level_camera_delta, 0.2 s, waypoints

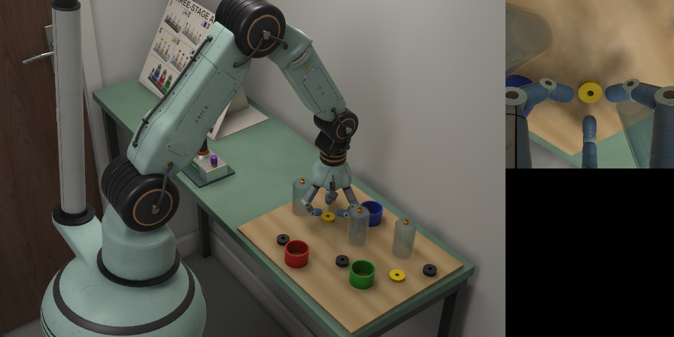R 168 1109 1347, -1 100 0, -83 -1 56, 41, tips 0 -29 132, 25 14 132, -25 14 132. Base. Camera 1991, -1 59 81, 100 1 0

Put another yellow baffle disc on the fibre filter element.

R500503500500502499500t500500500i500500500m500500500 B500500500
